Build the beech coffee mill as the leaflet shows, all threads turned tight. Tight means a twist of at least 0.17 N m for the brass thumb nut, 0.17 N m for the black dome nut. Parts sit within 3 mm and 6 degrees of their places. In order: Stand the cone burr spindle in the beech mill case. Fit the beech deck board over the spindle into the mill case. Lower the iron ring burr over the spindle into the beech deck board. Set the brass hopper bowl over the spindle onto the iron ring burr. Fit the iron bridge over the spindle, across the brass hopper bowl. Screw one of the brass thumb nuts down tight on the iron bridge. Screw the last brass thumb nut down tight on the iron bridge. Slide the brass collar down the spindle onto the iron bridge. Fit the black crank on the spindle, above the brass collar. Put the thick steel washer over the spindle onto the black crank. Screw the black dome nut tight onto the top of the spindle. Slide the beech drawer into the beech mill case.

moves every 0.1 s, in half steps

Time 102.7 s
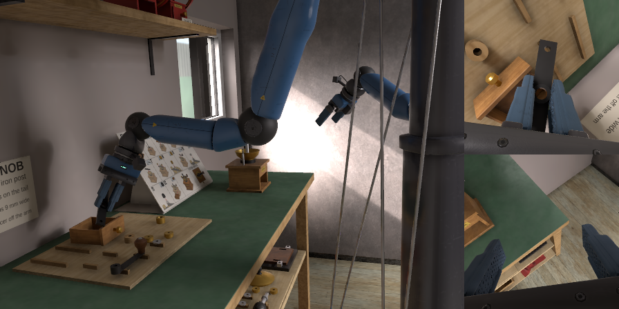C510 R587546652453571553575500566094e636529548 L410577511456586475424449459021e512528503

L517492561528478508500
L518492563529476507500
L518490566531476506500
L519492564529478504500
L522490565528478503500
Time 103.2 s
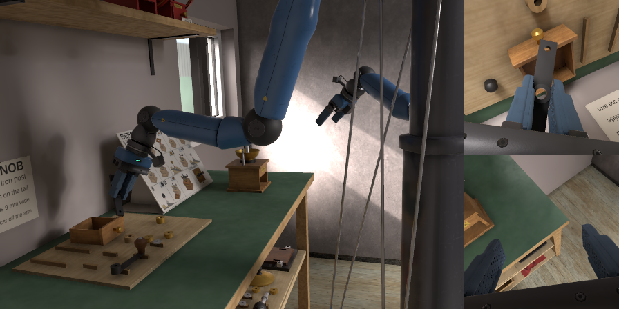C510 R587546652453571553575500566094e636529548 L415575529454588489440460431021e515529505

L525490565530476501500
L526490567530476501500
L526490567530478499500
L527490568530478496500
L529488567530476496500
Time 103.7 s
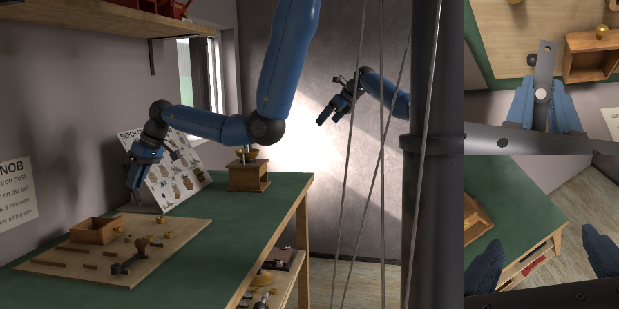C510 R587546652453571553575500566094e636529548 L422572548456590504458483411021e517529507

L531488566529476494500
L533488566528478493500
L535486567528478490500
L536486566528476490500
L536486566527476488500
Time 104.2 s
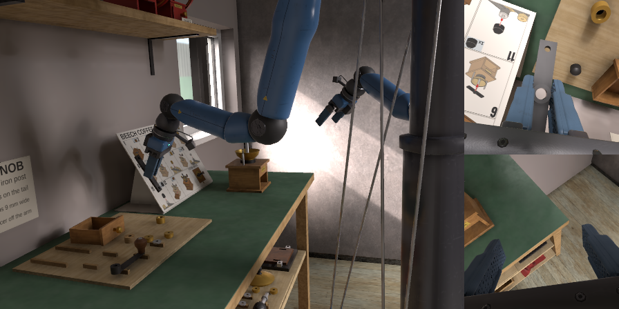C510 R587546652453571553575500566094e636529548 L431569566460590518480511403021e519529509

L539486566527478486500
L541486565526478484500
L542486564524476483500
L544484563524476483500
L545484561523478481500
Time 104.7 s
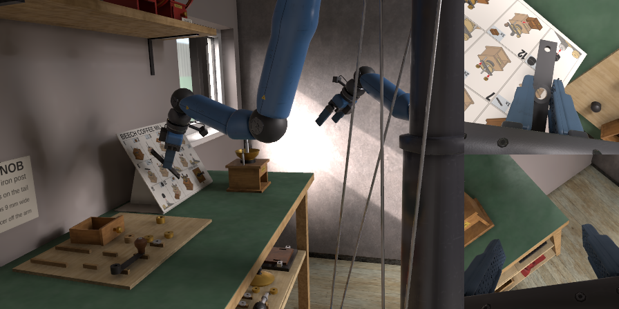C510 R587546652453571553575500566094e636529548 L443565584468590531506535406021e519528513

L545484561522478479500
L547484560521476478500
L547484557518476478500
L549484556517478476500
L550482555517478473500
